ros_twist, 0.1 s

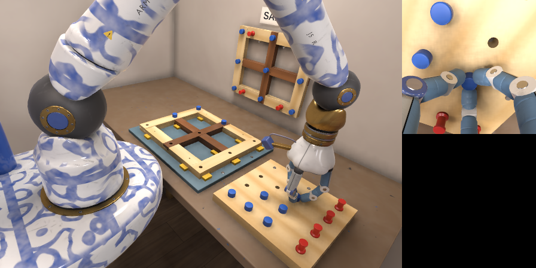R 426 -260 887, 0 0 -100, 100 0 0, 12, tips 0 -13 146, 12 7 146, -13 8 146. Base. Camera -27 -411 1276, 59 63 -51, 75 -65 6

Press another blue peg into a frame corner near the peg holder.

twist: {linear: {x: 0.000, y: 0.000, z: 0.000}, angular: {x: 0.00, y: 0.00, z: 0.00}}
gripper: {position: 0.000}
thumb: {thumb_x: 0.000, thumb_y: 0.000, thumb_z: 0.000}
index: {index_x: 0.000, index_y: 0.000, index_z: 0.000}
middle: {middle_x: 0.000, middle_y: 0.000, middle_z: 0.000}
cmd_vel: {linear: {x: 0.000, y: 0.000}, angular: {z: 0.00}}
